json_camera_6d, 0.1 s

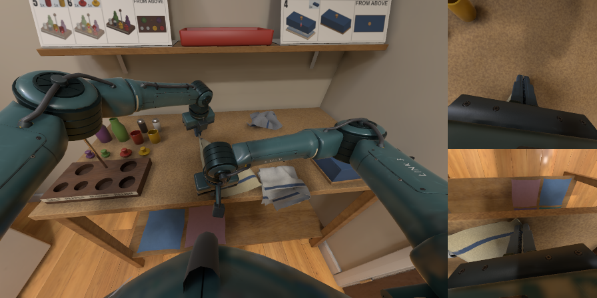R -30 136 480, -10 55 83, -95 19 -24, 5. L -110 -68 634, -18 48 86, 86 -34 38, 2. Base. Head -6 41. Camera 477, 0 -75 -66
{"right": {"position": [-0.030, 0.136, 0.480], "rotation": [0.287, 0.815, -0.503, -0.953, 0.190, -0.237], "gripper": 0.005}, "left": {"position": [-0.110, -0.068, 0.634], "rotation": [-0.473, -0.806, 0.355, 0.862, -0.340, 0.377], "gripper": 0.002}, "base": [0.000, 0.000, 0.000], "head": [-0.099, 0.722]}

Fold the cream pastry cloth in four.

{"right": {"position": [-0.027, 0.139, 0.482], "rotation": [0.288, 0.811, -0.509, -0.953, 0.193, -0.232], "gripper": 0.007}, "left": {"position": [-0.110, -0.068, 0.635], "rotation": [-0.472, -0.807, 0.355, 0.862, -0.339, 0.376], "gripper": 0.000}, "base": [0.000, 0.000, 0.000], "head": [-0.096, 0.722]}
